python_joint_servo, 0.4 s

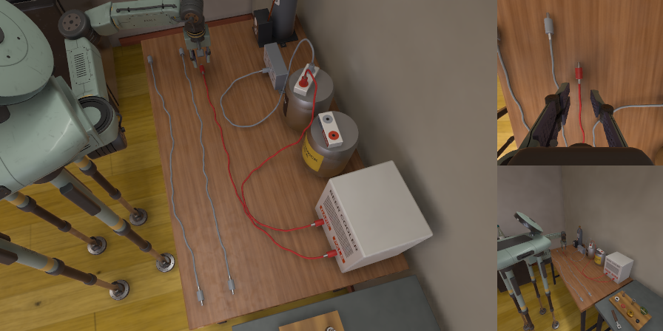R joints -77 102 78 111 -99 -98 -102, 658 180 101, 5 11 -99, 92 -40 0, 36. Torso joints 555. Base. Camera 279 -677 1100, 24 36 -90, 82 -57 -1
arm.servo_j([-1.347, 1.777, 1.362, 1.932, -1.725, -1.711, -1.772])
arm.gripper.move(0.036)
torso.move(0.555)
base.move(0.000, 0.000, 0.000)

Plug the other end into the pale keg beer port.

arm.servo_j([-1.368, 1.725, 1.418, 1.939, -1.651, -1.676, -1.762])
